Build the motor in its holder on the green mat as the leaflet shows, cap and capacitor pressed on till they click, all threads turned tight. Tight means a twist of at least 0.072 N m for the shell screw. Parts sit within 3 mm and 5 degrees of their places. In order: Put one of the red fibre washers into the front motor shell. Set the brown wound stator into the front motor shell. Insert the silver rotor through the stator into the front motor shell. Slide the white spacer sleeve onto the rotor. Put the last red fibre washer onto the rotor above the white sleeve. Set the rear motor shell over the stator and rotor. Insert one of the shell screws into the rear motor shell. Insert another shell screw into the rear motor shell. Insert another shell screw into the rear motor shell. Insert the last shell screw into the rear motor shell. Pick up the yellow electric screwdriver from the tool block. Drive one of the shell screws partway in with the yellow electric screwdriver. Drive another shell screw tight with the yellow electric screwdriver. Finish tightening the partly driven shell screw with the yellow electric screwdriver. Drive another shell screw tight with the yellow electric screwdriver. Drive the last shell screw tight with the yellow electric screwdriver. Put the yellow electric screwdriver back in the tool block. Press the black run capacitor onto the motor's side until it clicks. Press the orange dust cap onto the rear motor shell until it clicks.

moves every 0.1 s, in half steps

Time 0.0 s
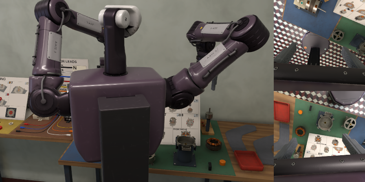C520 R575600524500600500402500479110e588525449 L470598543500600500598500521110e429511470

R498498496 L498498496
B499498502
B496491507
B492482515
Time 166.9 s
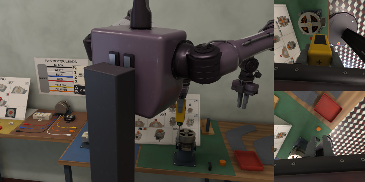C520 R629624531500600500559500419015e619527462 L554625524500600500471500404042e499523562

hold
hold
hold
hold
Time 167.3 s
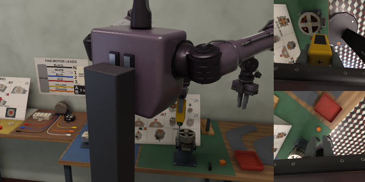C520 R629624531500600500559500419015e619527462 L554625524500600500472500404042e499523562

L496504499500498500500
L496502499500492500500
L496500499500488500500
L496498499500488500500
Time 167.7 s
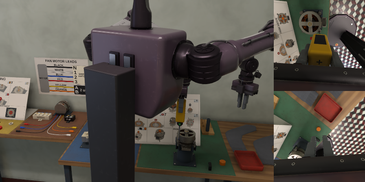C520 R629624531500600500559500419015e619527462 L554625524500600500480500402042e498524562

L496496499500492500500
hold
L496496499502500499500
hold
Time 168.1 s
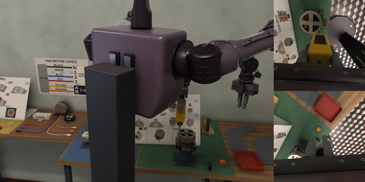C520 R629624531500600500559500419015e619527462 L554625524500600500485500401042e498524562

hold
L496496499500502500500
hold
L496498499500506500500
L496500499500514500500e501494498
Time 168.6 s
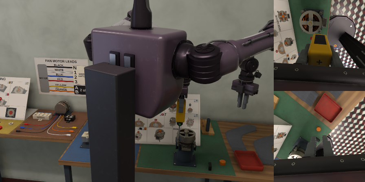C520 R629624531500600500559500419015e619527462 L553625524500600500484500401042e498524562

L496504499500522500500
L496506499500528500500
L496508499500528500500
hold
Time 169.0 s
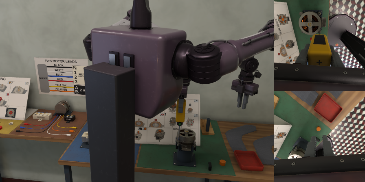C520 R629624531500600500559500419015e619527462 L554625524500600499477499403043e498524562

hold
hold
hold
hold
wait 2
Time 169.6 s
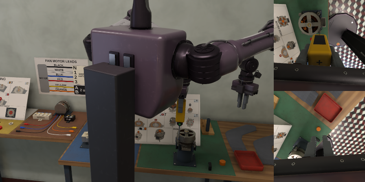C520 R629624531500600500559500419015e619527462 L554625524500600499472499404043e498523562

hold
hold
hold
hold
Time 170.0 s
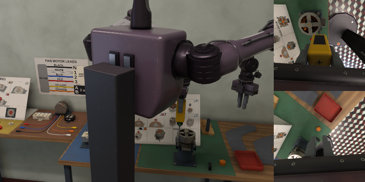C520 R629624531500600500559500419015e619527462 L554625524500600500472500404043e498523562

L496506499502500499500
L496504499502492499500
L494502500500486500500
L494500502500484500500
